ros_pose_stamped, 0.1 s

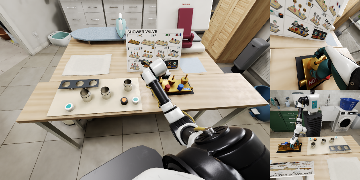R 474 -459 60, 0 0 -100, 43 -90 0, 43, tips 12 18 124, 25 76 125, 6 77 125, -10 43 56, -22 42 51. Base. Camera 81 -42 630, 54 -32 -78, -48 -88 2
pose: {position: {x: 0.4743, y: -0.4588, z: 0.0596}, orientation: {x: 0.975, y: 0.222, z: 0.002, w: 0.001}}
gripper: {position: 0.0432}
thumb: {thumb_x: 0.0119, thumb_y: 0.0180, thumb_z: 0.1240}
index: {index_x: 0.0249, index_y: 0.0756, index_z: 0.1251}
middle: {middle_x: 0.0058, middle_y: 0.0768, middle_z: 0.1252}
ring: {ring_x: -0.0099, ring_y: 0.0428, ring_z: 0.0556}
little: {little_x: -0.0220, little_y: 0.0420, little_z: 0.0508}
base: {forward: 0.0000, left: 0.0000, turn_left: 0.000}

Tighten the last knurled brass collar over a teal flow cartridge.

pose: {position: {x: 0.4748, y: -0.4589, z: 0.0596}, orientation: {x: 0.936, y: 0.353, z: 0.001, w: 0.000}}
gripper: {position: 0.0611}
thumb: {thumb_x: 0.0145, thumb_y: 0.0093, thumb_z: 0.1240}
index: {index_x: 0.0239, index_y: 0.0843, index_z: 0.1251}
middle: {middle_x: 0.0058, middle_y: 0.0854, middle_z: 0.1252}
ring: {ring_x: -0.0099, ring_y: 0.0408, ring_z: 0.0602}
little: {little_x: -0.0220, little_y: 0.0405, little_z: 0.0544}
